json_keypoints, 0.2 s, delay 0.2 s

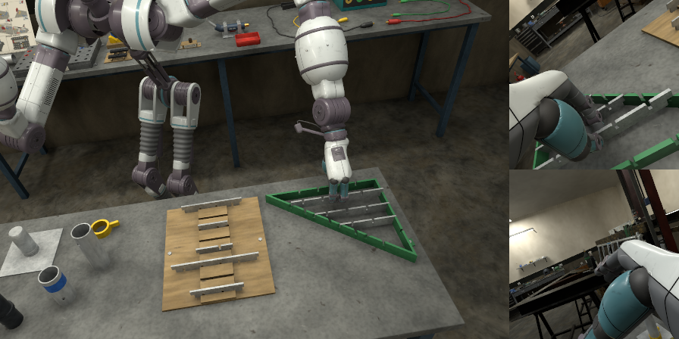R 659 30 487, 39 83 -41, 90 -24 38, 119, tips 21 -14 152, 30 130 154, 6 130 155. L 330 888 41, 3 6 -100, -87 -50 -6, 0, tips 21 -47 153, 34 -67 154, 9 -67 155. Base. Camera 1122 1021 890, -66 -32 -68, -37 93 -8
{"right": {"points": [612.6, -68.7, 536.4, 597.0, 46.7, 461.1, 721.5, 14.0, 513.4], "thumb": [21.3, -13.6, 151.9], "index": [29.9, 129.6, 153.6], "middle": [5.7, 130.3, 154.5]}, "left": {"points": [326.7, 881.4, 160.3, 321.8, 883.1, 40.0, 339.2, 893.0, 41.1], "thumb": [21.2, -46.8, 152.9], "index": [33.6, -66.6, 154.3], "middle": [8.5, -67.1, 154.7]}, "base": [0.0, 0.0, 0.000]}

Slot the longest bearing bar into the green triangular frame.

{"right": {"points": [612.3, -69.1, 536.5, 596.7, 46.4, 461.3, 721.2, 13.6, 513.6], "thumb": [21.2, -13.5, 151.9]}, "left": {"points": [326.2, 880.6, 150.7, 321.4, 882.6, 30.4, 338.7, 892.5, 31.5], "thumb": [22.5, -63.7, 147.0], "index": [31.8, -58.4, 151.6], "middle": [7.8, -58.5, 150.4]}, "base": [-0.1, 0.0, 0.000]}
